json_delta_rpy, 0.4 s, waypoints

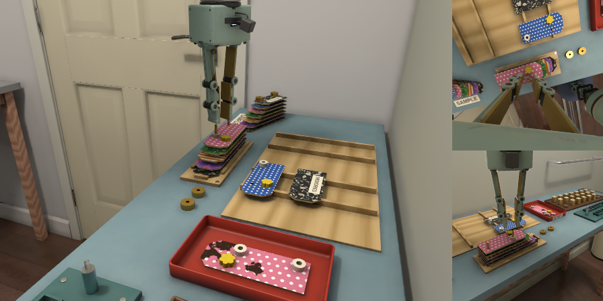R 511 537 1046, 0 0 -100, -41 -91 0, 29. Camera 808 -215 1302, -32 86 -41, 94 35 1

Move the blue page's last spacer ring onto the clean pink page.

{"arm": {"position": {"x": 103.5, "y": -29.4, "z": -9.2}}}
